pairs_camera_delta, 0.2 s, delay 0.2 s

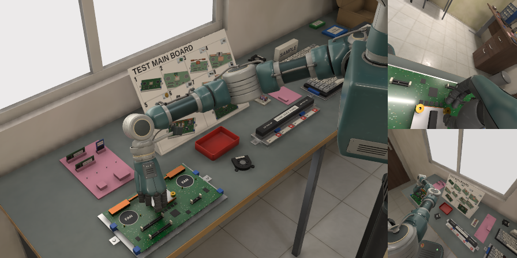R -101 200 1255, -2 72 69, 34 66 -67, 16, tips 14 31 125, 24 62 126, 6 62 125, -10 40 64, -22 40 57. Base. Camera 1802, 0 -78 -63

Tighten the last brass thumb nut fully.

position x=-3 y=+6 z=+8 rotation rx=-0.2 ry=-18.1 rz=-14.7 grip=-1 thumb thumb_x=+0 thumb_y=+0 thumb_z=+0 index index_x=+0 index_y=+0 index_z=+0 middle middle_x=+0 middle_y=+0 middle_z=+0 ring ring_x=+0 ring_y=+0 ring_z=+2 little little_x=+0 little_y=+0 little_z=+2 | base forward=+0 left=+0 turn_left=+0.0
